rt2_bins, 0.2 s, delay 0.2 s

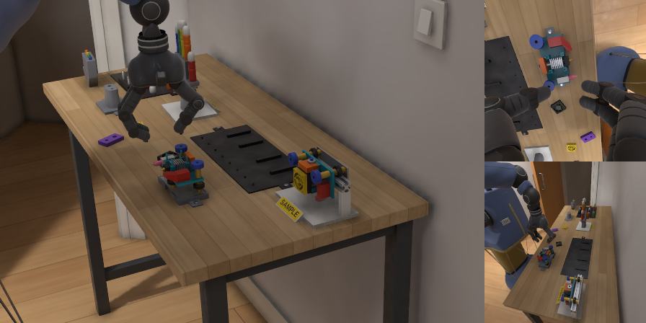R 580 -132 116, 0 0 -100, -100 3 0, 49, tips 0 -36 161, 15 36 165, -15 36 165. Base. Camera 449 -1667 759, 17 89 -42, 98 -21 -5

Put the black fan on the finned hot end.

0 130 158 120 129 127 82 175 128 131 126 128 130 130 128 130 130 128 128 128
